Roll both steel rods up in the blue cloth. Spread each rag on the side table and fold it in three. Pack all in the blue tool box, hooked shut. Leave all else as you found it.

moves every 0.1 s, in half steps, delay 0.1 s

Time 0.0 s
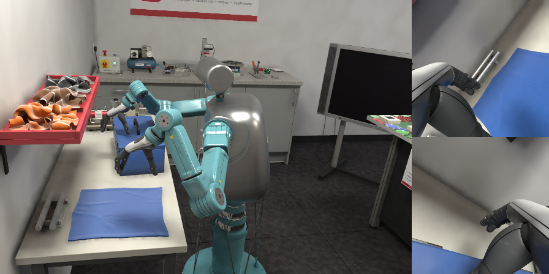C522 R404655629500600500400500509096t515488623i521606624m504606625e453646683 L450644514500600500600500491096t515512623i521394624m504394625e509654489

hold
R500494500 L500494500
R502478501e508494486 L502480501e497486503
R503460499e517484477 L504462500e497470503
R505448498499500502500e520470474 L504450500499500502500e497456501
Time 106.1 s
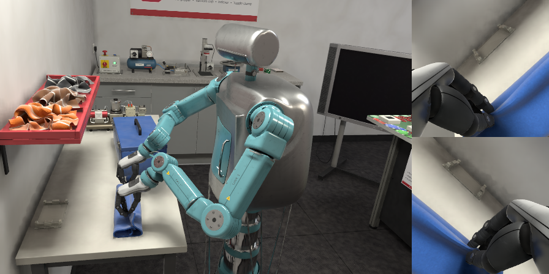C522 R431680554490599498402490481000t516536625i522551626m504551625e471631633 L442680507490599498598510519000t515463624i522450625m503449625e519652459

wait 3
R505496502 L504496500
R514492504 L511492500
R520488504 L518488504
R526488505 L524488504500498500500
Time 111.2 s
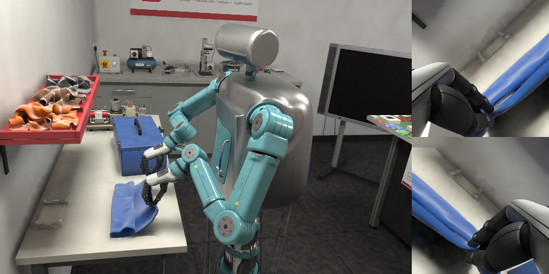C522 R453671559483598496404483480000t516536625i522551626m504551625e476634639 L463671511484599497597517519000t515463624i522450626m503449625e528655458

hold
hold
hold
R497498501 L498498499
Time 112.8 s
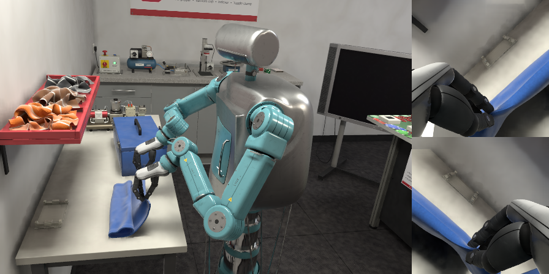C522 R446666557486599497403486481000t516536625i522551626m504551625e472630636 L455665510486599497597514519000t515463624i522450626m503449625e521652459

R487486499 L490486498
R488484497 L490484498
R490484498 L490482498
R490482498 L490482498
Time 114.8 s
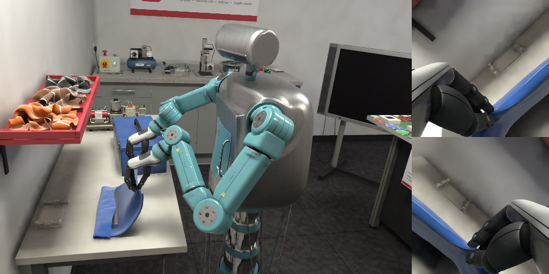C522 R440656556486599497403486481000t516536625i522551626m504551625e468626634 L449656508486599497597514519000t515463624i522450626m503449625e513649461

hold
hold
hold
hold
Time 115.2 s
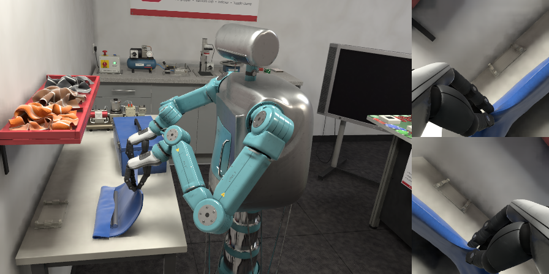C522 R440656556486599498403486481000t516536625i522551626m504551625e468626634 L449656508486599497597514519000t515463624i522450626m503449625e513649461

hold
R504506502 L504506502
R510512502501500498500 L510512502
R515520505 L514520502501500498500
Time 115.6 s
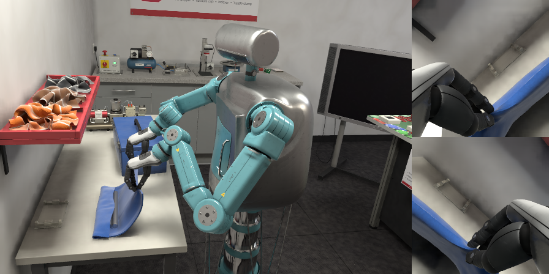C522 R440656556486599498403486481000t516536625i522551626m504551625e468626634 L450656508486599497597514519000t515463624i522450626m503449625e513649461

R518528504501500498500 L518526504
R522534505501500498500 L522534505500500496500
R524536506499500497500 L524536506
R524536506499500497500e514512508 L524538504502500496500
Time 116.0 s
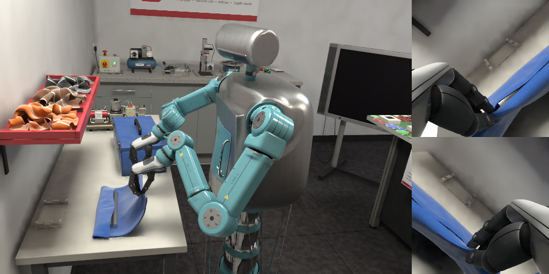C522 R444662557488599498403488481000t516536625i522551626m504551625e470629635 L453661509488599497597513519000t515463624i522450626m503449625e518652461

R524538504502500496500e510510507 L524538504
R523538503502500496500 L523538503502500496500
R523538503500500496500 L523538503500500496500e524506491
R524540506500500496500 L524540506500500496500e521506492
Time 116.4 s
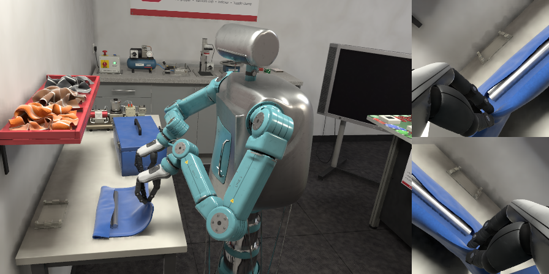C522 R449670558490599498402490481000t516536625i522551626m504551625e473631637 L458669510490599498598510520000t515463624i522450625m503449625e524654460

R524538506502500496500 L524540506500500496500
R522538505502500496500 L524538504502500496500
R523538503500500496500 L523538503502500496500
R520540504500500496500 L521540503500500496500
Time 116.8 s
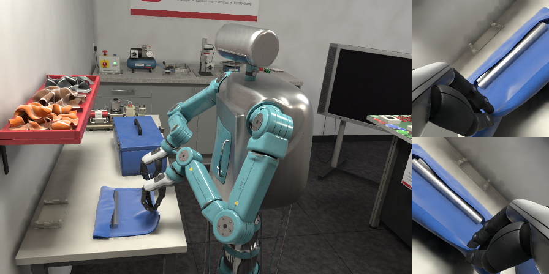C522 R454678559493600499402493481000t516536625i522551626m504551625e476635638 L463678511493600499598507520000t515463624i522450625m503449625e529655458

R520540504502500496500 L518540504500500496500
R515534505502500496500 L516534503502500496500
R513528501 L512528503
R508520501501500498500 L508520501501500498500
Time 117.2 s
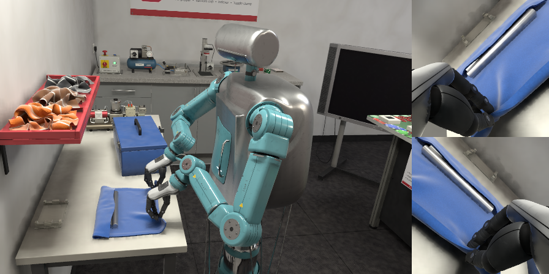C522 R458686560496600499402496481000t516536625i522551626m504550625e480638639 L468686512496600499598504520000t515463624i522450625m504449625e534657458

R506514501 L504514500
R502506501
hold
hold
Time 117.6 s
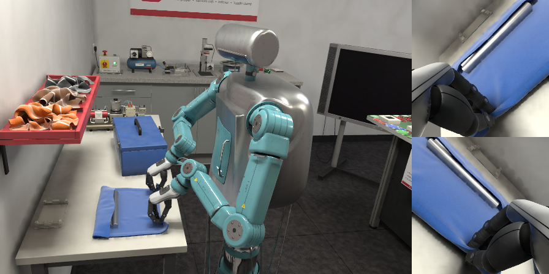C522 R459689560496600500402496481000t516536625i522551626m504550625e481639639 L469689512497600499598504520000t515463624i522450625m504450625e535657458

R501496498498500499500 L503498503t502483494
R503494497t501511496i498495498m500500499 L505494504t502489496i498505498m501499499
R503488497t500498499i499509501m500511500e492494499 L503488503t501503499i499488501m501489500
R502484496t500488500i500518501m500515500 L501484503t501513500i500481500m501486500
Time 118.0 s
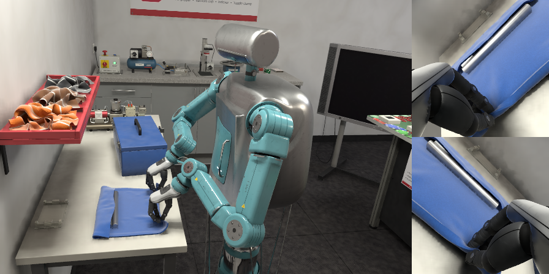C522 R460688560497600499402497481000t515536625i522552626m504551625e481639639 L469688513496600499598504520000t514463624i522449626m504448625e535657458

R499480497t500485500i499519499m500519500 L499480502t501516500i499480499m500482500
R498478499t500487500i499515499 L497478501i499486499m500487500
R496478500t500494500i499506499 L496478498t500506500i499494500
R494482499m500502500 L495482498m500498500
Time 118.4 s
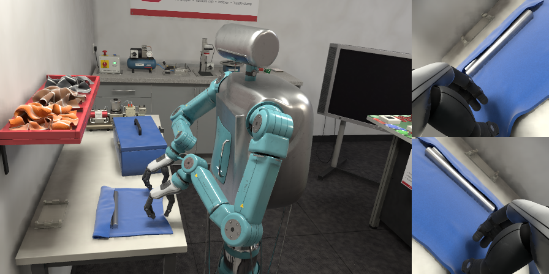C522 R460684559497600499402497481033t515523624i521571625m504571625e479638638 L469684513497600499598504520033t515477624i521429625m504430625e534657459

R494488499 L495486498
R496490500 L496490500e488496497
hold
hold
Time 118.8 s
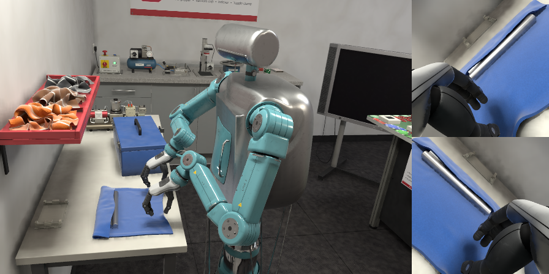C522 R458681559497600499402497481035t515522624i521572625m504572625e478637638 L468681513497600499598504519035t515478624i521428626m504429625e532657459

hold
R493496497 L490496498
R480492496 L478490495
R466486494 L464486493
R456484491 L456486491
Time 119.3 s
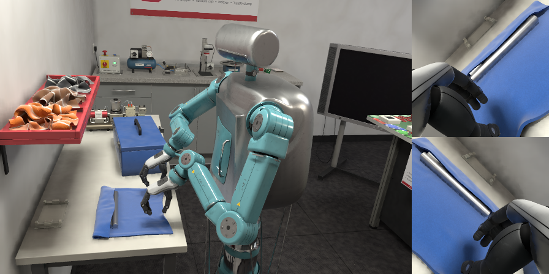C522 R457680559497600499402497481035t515522624i521572625m504572625e477636638 L466680512496600499598504520035t515478624i521428626m504429625e530656459

R448484488e476482490 L448484488
R442486488e475480487 L442486488
R440490487 L438490488
R439494489 L439492489
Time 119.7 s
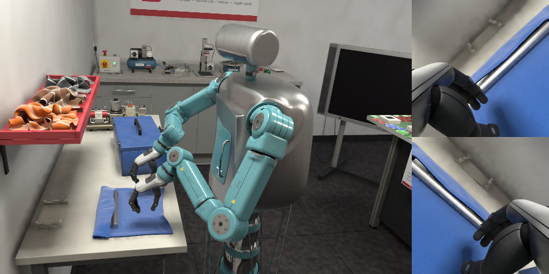C522 R446677557497600499402497481035t515522624i521572625m504572625e473633636 L455677510497600499598503520035t515478624i521428626m504429625e523654460

R439498489 L440496487
R440500487500500500500 L438502486500500500500
R438504488 L439506489
R439508489501500498500 L439508489501500498500e467482505
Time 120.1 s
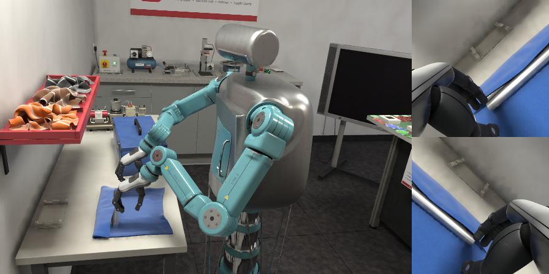C522 R433677554497600499402497481035t515522624i521572625m504572625e470631632 L442677507497600499598503519035t515478624i521428626m504429625e516651461

R448512490 L448510488e472482503
R458510492 L458510490
R472508494 L472508494
R482506496 L482506496
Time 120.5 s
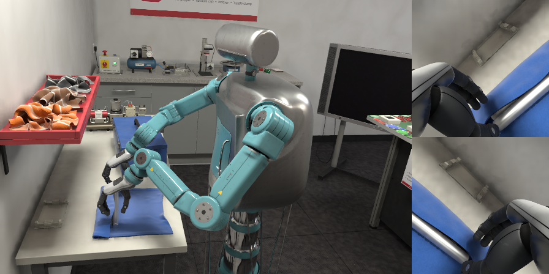C522 R422679552499600500402499481035t515522624i521572625m504572625e467630628 L431679505499600500598501520035t515478624i521428626m504429625e510648463

R490502498 L490504498
hold
R500500500
hold
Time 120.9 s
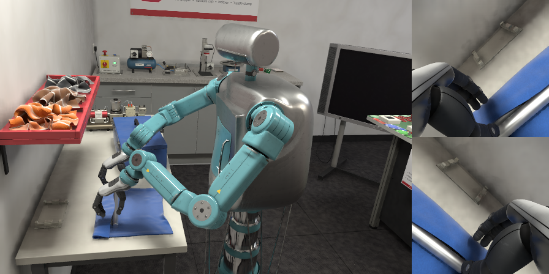C522 R420679551498600500402498481035t515522624i521572625m504572625e467630627 L429679505498600500598502519035t515478624i521428626m504429625e509647464

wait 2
R497502507 L500502491
R491502516 L499504482
R487506525501500498500e500488520 L499508473501500498500
R485510528 L497510468
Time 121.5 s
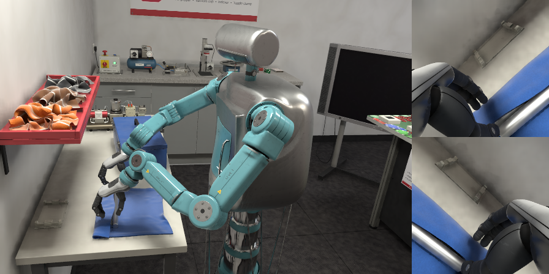C522 R419680553498600500402498481035t515522624i521572625m504572625e467629628 L429680503498600499598502519035t515478624i521428626m504429625e510647462

R483516528499500497500 L496516470501500498500
R486522522 L496520474499500497500
R489526515501500498500 L496524483
R490528507 L498528490
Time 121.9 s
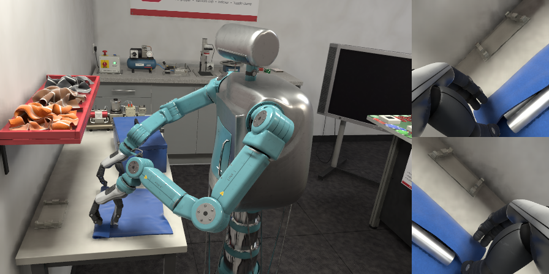C522 R416683558500600499402500481035t515522624i521572625m504572625e468628632 L428683497500600500598500519035t515478624i521428626m504429625e511647459

R494526499 L497528497
R496526500 L496526498
R498520499 L496520500
R500514500 L497514501
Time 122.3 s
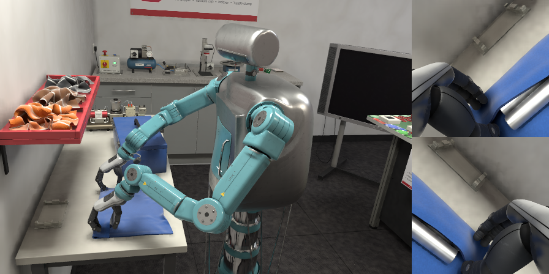C522 R414689559500600500402500480035t515522624i521572625m504572625e469630631 L427689495500600499598500520035t515478624i521428626m504429625e512648460

R501506498
L500504500
L500502500
Ri501500500
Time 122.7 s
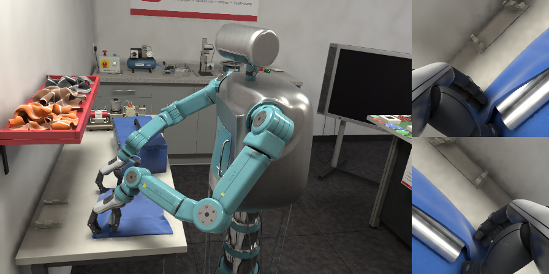C522 R414690559500600500402500481035t515522624i521572625m504571625e469631630 L427690496500600499598500519035t515478624i521429626m504429625e512648460

Li501500500
R500502500 Lm500500501
L500502500
R500504500
Rm499500501 Lm499499500
R500504500
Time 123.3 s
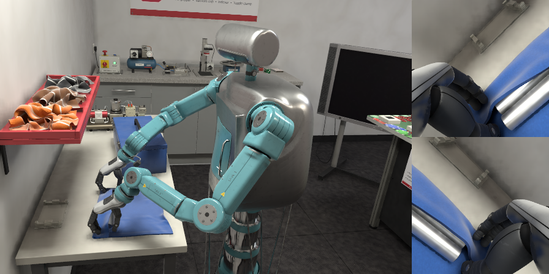C522 R414691559500600500402500481035t515522624i521571625m504571625e469631630 L427691496500600499598500520034t515478624i521429626m504429626e512648460

L500504500
hold
Ri499500500
Ri499500501 Lm500499500
hold
L500502500501500498500i500500499
Rm501500500
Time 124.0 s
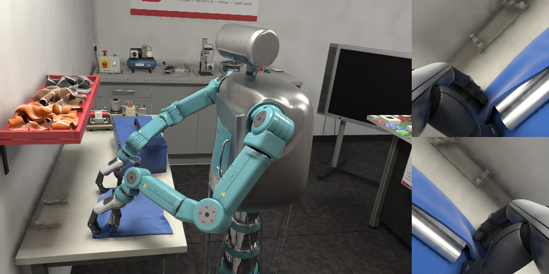C522 R414691559500600500402500480034t515522624i521571626m503571626e469631630 L427691496500600499598500519035t515478624i521429625m504429625e512648460

hold
Rt500503500i500494500m501496500 Lt500498500i500501500m500502500
Rt500505500i500492499m500495500 Lt500495500i500502500m500504500
Rt500505500i501492499m500495500 Li500502501
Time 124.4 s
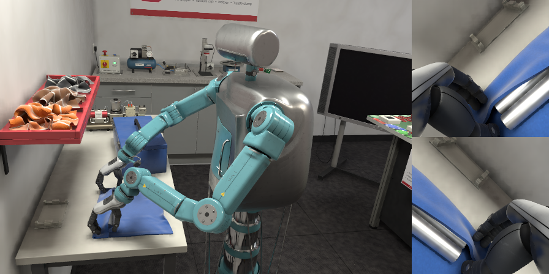C522 R414691559500600500402500480031t515523624i521569626m504569625e469631630 L427691496500600500598500519033t515477624i521429625m504429625e512648460

Rt500505500i500492499m500495500 Lt500496500i500503500m500504500
R502502501t500504500m500495500 L502502501t500497500i500503500m500504500
Rt500504500i500495500m500495500 Lt500497500i500504500m500504500
R504502502t500504500i500495500m500495500 L504502500t500497500m500504500
